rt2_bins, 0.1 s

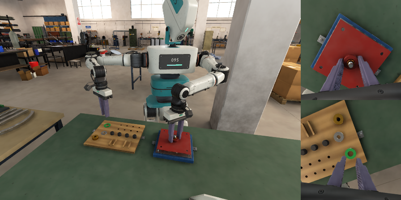R 289 -446 88, 0 0 -100, -75 -66 0, 28. L 501 -70 47, -1 0 -100, 38 -93 0, 40. Base. Camera 1061 -263 539, -90 10 -43, 11 99 1

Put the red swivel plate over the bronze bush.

0 128 128 123 128 128 128 200 128 128 127 128 129 128 254 128 128 128
